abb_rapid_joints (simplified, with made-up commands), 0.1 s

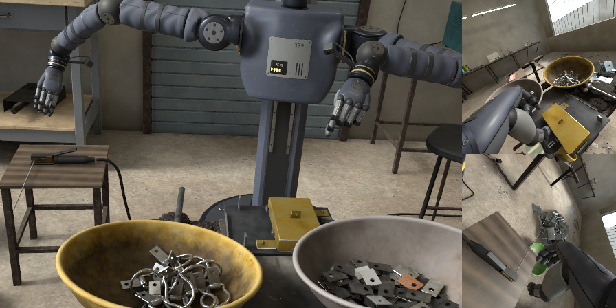R joints 9 99 -130 52 71 73 21, 18 -805 634, -2 -32 -95, 95 29 -12, 45, tips 15 17 124, 21 77 125, 4 77 125, -12 78 122, -28 79 109. L joints 86 58 -77 135 49 -68 83, 492 118 851, 22 -33 -92, -97 6 -25, 24, tips 15 -19 124, 15 -74 125, 7 -44 74, -10 -40 66, -22 -39 59. Torso joints 463. Base. Camera 1660 26 1296, -90 -10 -42, -14 99 6
T_ROB_R: MoveAbsJ [8.9,99.2,-129.8,51.7,70.8,72.9,21.1], v10, fine, tool0;
T_ROB_R: g_MoveTo 45.0;
T_ROB_R: Set_thumb [15.1,16.8,124.1];
T_ROB_R: Set_index [21.0,76.6,125.3];
T_ROB_R: Set_middle [4.2,76.9,125.3];
T_ROB_R: Set_ring [-12.4,77.8,121.6];
T_ROB_R: Set_little [-27.7,79.5,109.4];
T_ROB_L: MoveAbsJ [86.0,58.4,-77.2,134.5,49.4,-67.6,83.0], v10, fine, tool0;
T_ROB_L: g_MoveTo 24.2;
T_ROB_L: Set_thumb [15.3,-19.4,124.4];
T_ROB_L: Set_index [15.0,-73.6,125.0];
T_ROB_L: Set_middle [6.7,-43.6,73.9];
T_ROB_L: Set_ring [-9.8,-40.2,66.1];
T_ROB_L: Set_little [-21.5,-39.4,59.2];
Set_torso [462.9];
Set_base [0.0,0.0,0.0];

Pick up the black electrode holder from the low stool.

T_ROB_R: MoveAbsJ [9.0,98.6,-130.3,51.2,71.3,73.0,21.0], v30, fine, tool0;
T_ROB_R: g_MoveTo 45.4;
T_ROB_R: Set_thumb [15.2,16.5,124.2];
T_ROB_R: Set_index [21.0,77.3,125.1];
T_ROB_R: Set_middle [4.2,77.2,125.7];
T_ROB_R: Set_ring [-12.4,77.9,121.7];
T_ROB_R: Set_little [-27.7,79.3,109.4];
T_ROB_L: MoveAbsJ [85.5,58.4,-77.4,134.6,48.8,-67.5,83.2], v20, fine, tool0;
T_ROB_L: g_MoveTo 24.5;
T_ROB_L: Set_thumb [15.2,-19.2,124.5];
T_ROB_L: Set_index [14.9,-73.4,125.0];
T_ROB_L: Set_middle [6.7,-43.5,73.3];
T_ROB_L: Set_ring [-9.9,-40.3,65.9];
T_ROB_L: Set_little [-21.3,-39.3,59.2];
Set_base [-0.1,0.0,0.0];
